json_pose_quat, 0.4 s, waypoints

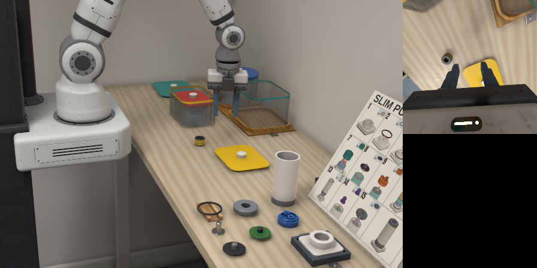R 454 -49 103, 0 1 -100, 94 -33 -1, 44. Base. Camera -158 -1463 671, 33 86 -38, 94 -34 4
{"arm": {"position": [0.454, -0.049, 0.103], "rotation": [0.004, -0.815, -0.580, -0.001], "gripper": 0.044}, "base": [0.000, 0.000, 0.000]}

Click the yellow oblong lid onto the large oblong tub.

{"arm": {"position": [0.465, -0.156, 0.069], "rotation": [-0.001, -0.862, -0.506, 0.000]}}
